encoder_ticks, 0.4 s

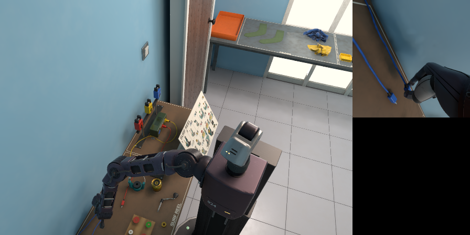R joints 41 63 -104 64 50 -65 105, 230 -566 51, -54 -8 -84, 15 -99 0, 2, tips 11 27 104, 13 46 106, 5 38 53, -9 34 48, -18 34 44. Torso joints 853. Base. Camera 534 41 1373, -58 -33 -74, -51 86 2
2515,2768,867,2771,2613,1314,3237,2,11,27,104,13,46,106,5,38,53,-9,34,48,-18,34,44,853,0,0,2048

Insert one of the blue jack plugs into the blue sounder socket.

2599,2800,920,2818,2714,1309,3099,0,14,39,101,15,35,102,5,38,53,-8,35,47,-18,34,43,853,0,0,2048
